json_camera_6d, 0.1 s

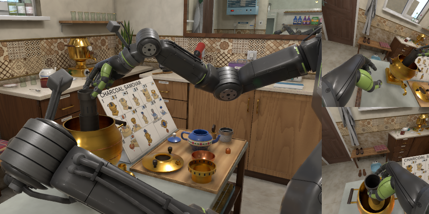R -207 -44 824, -53 84 -14, -58 -23 78, 32, tips 15 15 124, 15 78 125, 6 45 63, -10 42 56, -22 42 51. L -198 95 529, 19 33 93, 97 7 -22, 20, tips 15 -22 124, 15 -71 125, 6 -43 74, -10 -40 66, -21 -39 59. Base. Camera 1279, 0 -96 -28
{"right": {"position": [-0.207, -0.044, 0.824], "rotation": [-0.625, -0.490, -0.608, -0.578, -0.233, 0.782], "gripper": 0.032, "thumb": [0.015, 0.015, 0.124], "index": [0.015, 0.078, 0.125], "middle": [0.006, 0.045, 0.063], "ring": [-0.010, 0.042, 0.056], "little": [-0.022, 0.042, 0.051]}, "left": {"position": [-0.198, 0.095, 0.529], "rotation": [0.138, -0.942, 0.305, 0.972, 0.070, -0.224], "gripper": 0.020, "thumb": [0.015, -0.022, 0.124], "index": [0.015, -0.071, 0.125], "middle": [0.006, -0.043, 0.074], "ring": [-0.010, -0.040, 0.066], "little": [-0.021, -0.039, 0.059]}, "base": [0.000, 0.000, 0.000]}

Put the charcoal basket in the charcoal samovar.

{"right": {"position": [-0.207, -0.020, 0.831], "rotation": [-0.624, -0.492, -0.607, -0.577, -0.233, 0.783], "gripper": 0.017, "thumb": [0.017, 0.036, 0.120], "index": [0.017, 0.056, 0.121], "middle": [0.006, 0.046, 0.063], "ring": [-0.011, 0.043, 0.056], "little": [-0.022, 0.042, 0.051]}, "left": {"position": [-0.198, 0.095, 0.529], "rotation": [0.138, -0.942, 0.306, 0.972, 0.070, -0.224], "gripper": 0.020, "thumb": [0.015, -0.022, 0.124], "index": [0.015, -0.071, 0.125], "middle": [0.006, -0.043, 0.073], "ring": [-0.010, -0.040, 0.066], "little": [-0.021, -0.039, 0.059]}, "base": [0.000, 0.000, 0.000]}
